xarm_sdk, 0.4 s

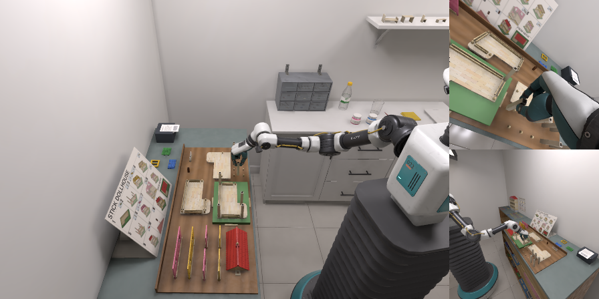R 506 -524 139, 2 0 -100, 98 -22 2, 2, tips 15 34 125, 16 57 126, 6 45 65, -10 41 58, -21 41 52. Base. Camera 761 528 1119, -13 -76 -63, -99 17 0
arm.set_servo_cartesian([505.8, -524.2, 138.8, 178.9, -0.2, 77.4])
arm.set_gripper_position(16)
arm.move_thumb(15.0, 34.1, 124.6)
arm.move_index(15.8, 56.6, 126.3)
arm.move_middle(6.5, 45.1, 65.0)
arm.move_ring(-9.8, 41.5, 57.8)
arm.move_little(-21.4, 40.6, 52.4)
base.move(0.0, 0.0, 0.0)

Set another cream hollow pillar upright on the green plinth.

arm.set_servo_cartesian([525.4, -482.5, 136.5, 179.0, -0.3, 76.9])
arm.set_gripper_position(0)
arm.move_thumb(15.9, 42.8, 122.3)
arm.move_index(16.9, 47.9, 123.6)
arm.move_middle(6.5, 45.0, 64.8)
arm.move_ring(-10.6, 42.1, 57.1)
arm.move_little(-21.0, 40.6, 52.4)
base.move(-0.1, 0.2, 0.0)
